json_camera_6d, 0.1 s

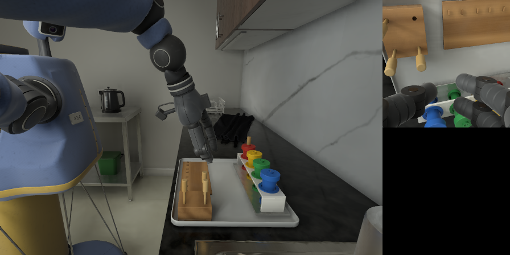R 45 62 531, 36 83 44, 9 -49 86, 20, tips 0 -22 177, 15 21 178, -15 20 178. Base. Camera 1219, 1 -97 -26
{"arm": {"position": [0.045, 0.062, 0.531], "rotation": [-0.930, 0.270, 0.248, 0.087, -0.494, 0.865], "gripper": 0.020, "thumb": [0.000, -0.022, 0.177], "index": [0.015, 0.021, 0.178], "middle": [-0.015, 0.020, 0.178]}, "base": [0.000, 0.000, 0.000]}

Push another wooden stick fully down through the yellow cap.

{"arm": {"position": [0.010, 0.083, 0.496], "rotation": [-0.931, 0.259, 0.256, 0.103, -0.485, 0.868], "gripper": 0.021, "thumb": [0.000, -0.023, 0.177], "index": [0.015, 0.020, 0.178], "middle": [-0.015, 0.019, 0.178]}, "base": [0.000, 0.000, 0.000]}
